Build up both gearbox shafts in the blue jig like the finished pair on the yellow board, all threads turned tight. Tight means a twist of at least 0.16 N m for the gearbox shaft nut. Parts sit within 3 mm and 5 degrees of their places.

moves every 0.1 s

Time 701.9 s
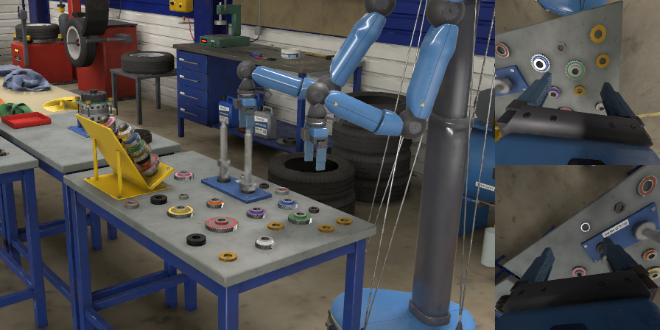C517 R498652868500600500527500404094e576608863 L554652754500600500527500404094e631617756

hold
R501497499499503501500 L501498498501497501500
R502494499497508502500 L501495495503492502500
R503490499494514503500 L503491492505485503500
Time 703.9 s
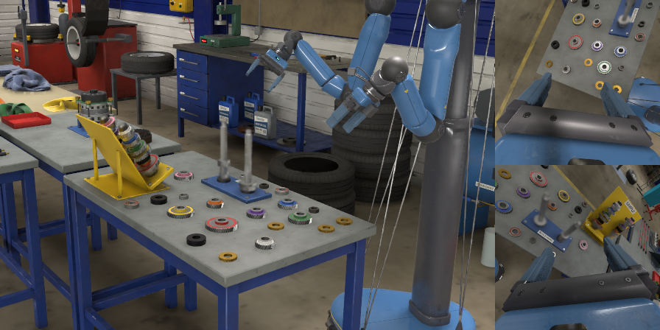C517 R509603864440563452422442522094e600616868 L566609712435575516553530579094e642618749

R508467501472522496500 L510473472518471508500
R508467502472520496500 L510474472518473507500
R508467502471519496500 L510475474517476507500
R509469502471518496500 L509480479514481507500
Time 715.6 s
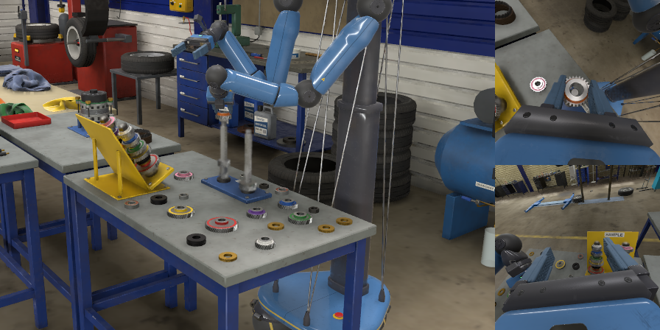C517 R439577853446531422418500557094e523618889 L477627842508567574599500489043e551602801

L501511500501501500500
L501514500
L500515500500500500500
L500515500
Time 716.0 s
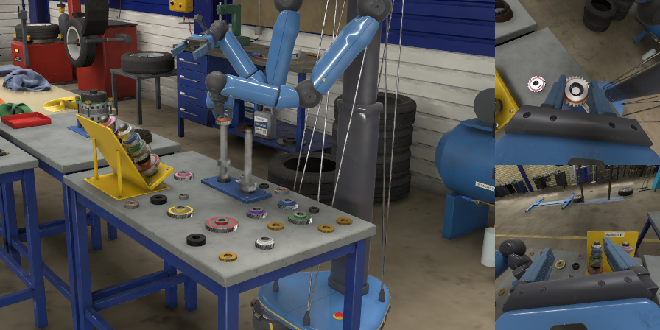C517 R439577853446531422418500557094e523618889 L477633842509567574599500489043e551603801

L500515500
L501519500
L501524500
L500531500
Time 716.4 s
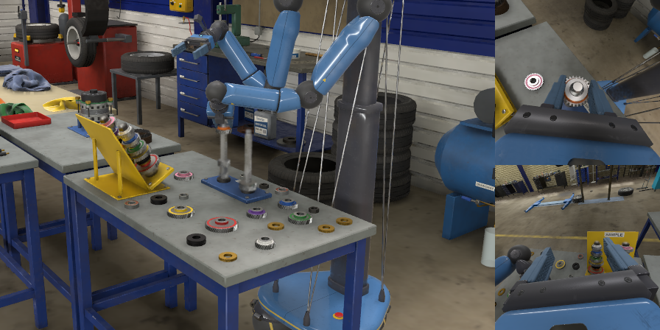C517 R439577854446531422418500557094e523618889 L477642842509567574599500489043e552603801

L500537500
L500541500
L500540500
L501533500
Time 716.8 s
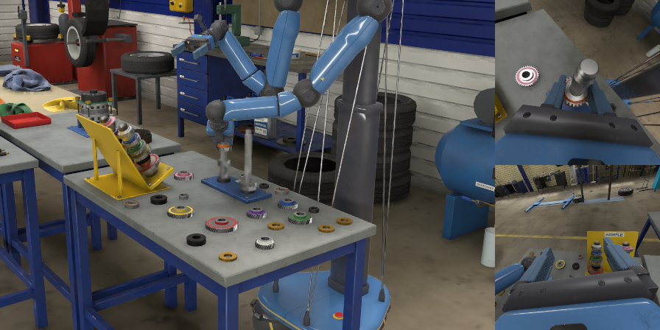C517 R439577853446531422418500557094e523618889 L477660842509566574599500489043e550601801

L500525500
L500516500
L500508500500500500512
L500503500
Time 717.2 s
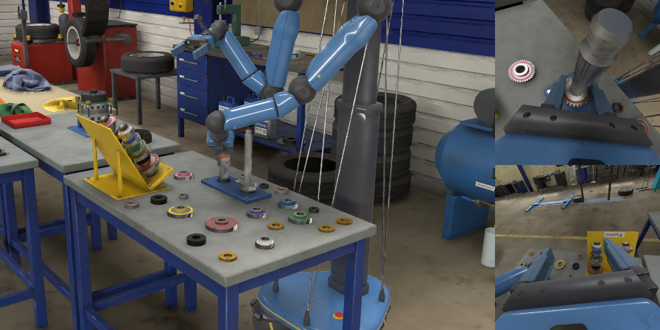C517 R439577853446531422418500557094e523618889 L477668842509567574599500489043e546599801

hold
hold
hold
hold
hold
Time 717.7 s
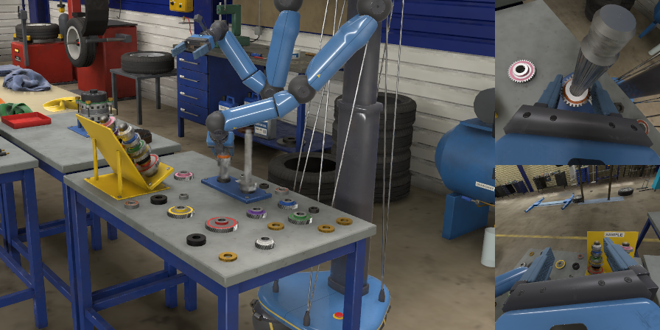C517 R439577854446531422418500557094e523618889 L477668842509567574599500489055e546598801

L501500500
hold
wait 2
L499494494500500500516
L499489487
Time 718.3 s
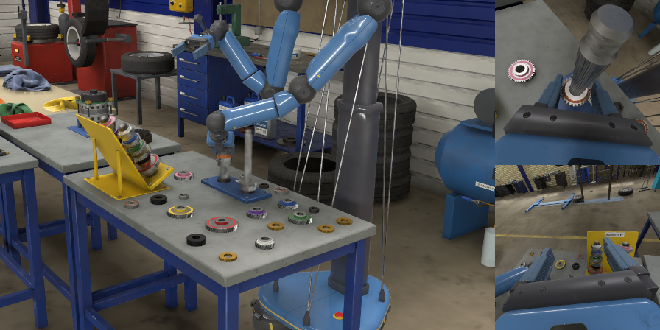C517 R439577854446531422418500557094e523618889 L477667841509567574599500489055e546599800

L498485482
L499484479500499499500
L500488473501497498500
L503494467502495496500
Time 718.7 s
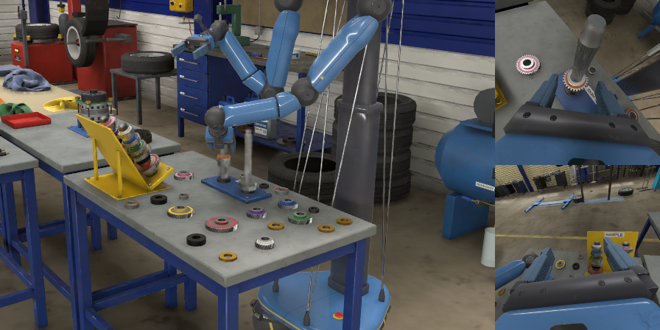C517 R439577854446531422417500557094e523618889 L477661832508566575600498491071e548600796

L506499459502494495500
L509502453501492494500
L512505451501491494500
L515507451501491495500
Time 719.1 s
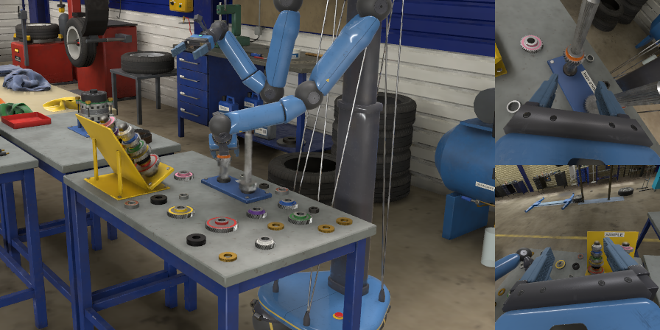C517 R439577854446531422417500557094e523618889 L480661815505564577600491501071e552601788

L517508452501492496500
L519508453500492497500
L521510455500491498500
L523511456500491499500
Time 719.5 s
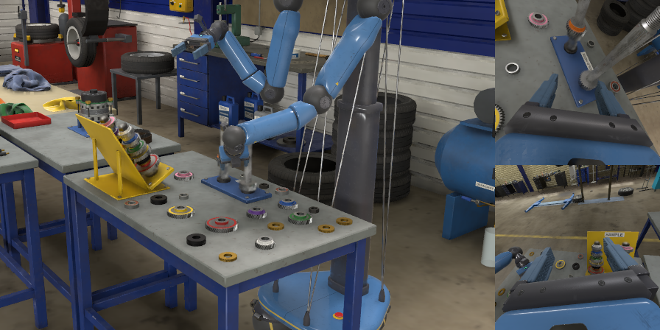C517 R439577853446531422417500556094e523618889 L489666791497563578598486516071e559604780

L524511456499490499500
L525512456498490499500
L525512457497490500500
L525513457496490500500
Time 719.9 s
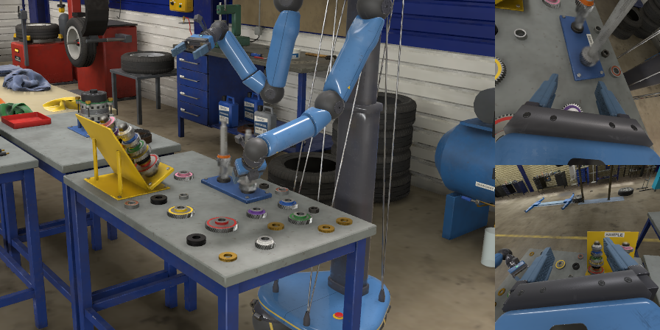C517 R439577853446531422417500556094e523618889 L500671772485565575594486531071e568607774

L526514457496489500500
L526515458495488501500
L526516458493488502500
L527517459491488501500
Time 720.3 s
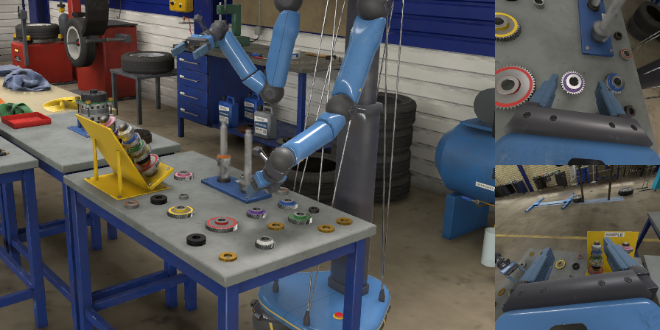C517 R439577853446531422417500556094e523618889 L511678753472569566587490548071e577609771

L524519463491489501500
L521520469491491501500
L515518478492493501500
L509516487494495501500
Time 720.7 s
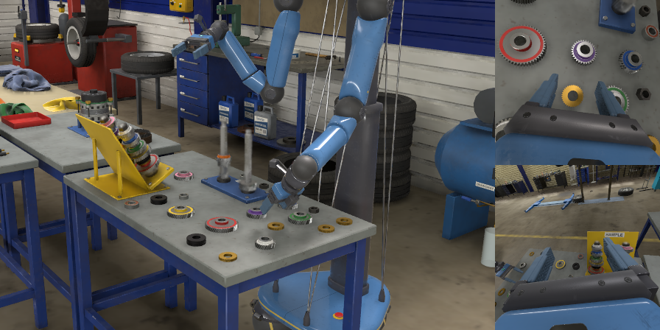C517 R439577853446531422417500557094e523618889 L521686739462576552580498561071e583611771

L504512495
L501507499
L499503500
hold
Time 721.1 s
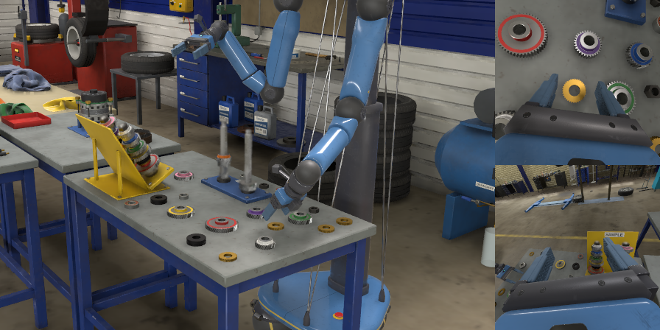C517 R439577854446531422418500557094e523618889 L522690738461577550578500562071e584611771

L500500500
hold
L500501500
L499506500
L499512500
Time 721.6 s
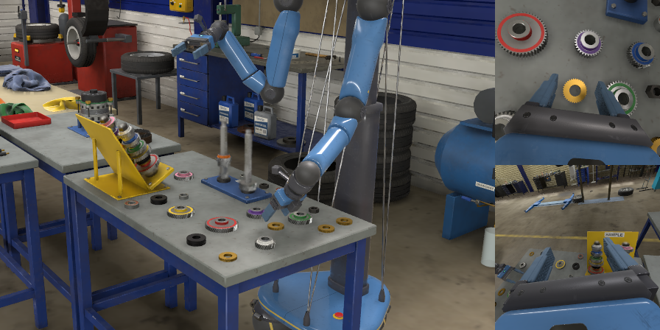C517 R439577854446531422418500557094e523618889 L522691738461577550578500562071e583610770

L499515499
L500514499
L500510500
L500505500
